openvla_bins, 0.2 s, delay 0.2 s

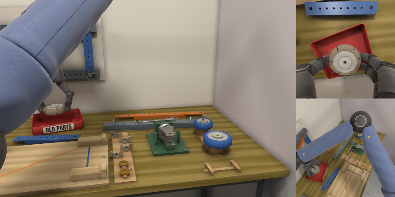R -390 37 1081, 3 95 30, -100 2 5, 84, tips 0 -56 177, 15 50 178, -15 50 178. Base. Camera 434, -2 -95 -30

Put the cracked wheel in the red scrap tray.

131 139 129 127 128 130 115 128 128 128 128 128 128 128 128 128 128 128 128
